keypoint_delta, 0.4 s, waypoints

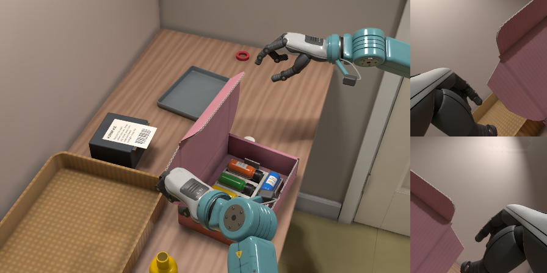R 155 712 964, -67 74 5, -71 -66 22, 24, tips 15 20 124, 15 75 125, 7 43 74. L -49 759 618, -31 87 37, 69 48 -55, 25, tips 15 -19 124, 16 -74 125, 6 -44 74. Base. Camera 960, 1 69 72, 100 -1 0

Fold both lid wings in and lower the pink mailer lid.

R425532540522513512509512507t500500500i500501500m500500500 L458503538474490508487488505t500500500i499500500m500500500 B500500500
